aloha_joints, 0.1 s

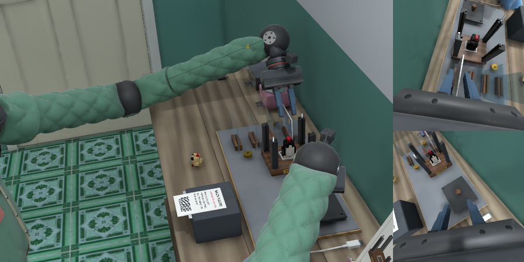R joints 93 41 -90 101 -79 53 -14, 842 -37 910, 21 59 -78, 94 -33 0, 40. L joints 58 45 -35 82 -83 97 -59, 881 353 872, 0 -63 -78, -100 -1 0, 24. Torso joints 491. Camera 517 -1003 1732, 6 84 -54, 99 -14 -9
[1.008, 0.781, -0.615, 1.431, -1.450, 1.693, -1.038, 0.22, 1.631, 0.721, -1.578, 1.756, -1.378, 0.921, -0.246, 0.37, 0.491]

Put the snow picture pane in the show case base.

[1.001, 0.779, -0.617, 1.435, -1.453, 1.685, -1.037, 0.22, 1.631, 0.721, -1.578, 1.757, -1.378, 0.921, -0.246, 0.37, 0.491]
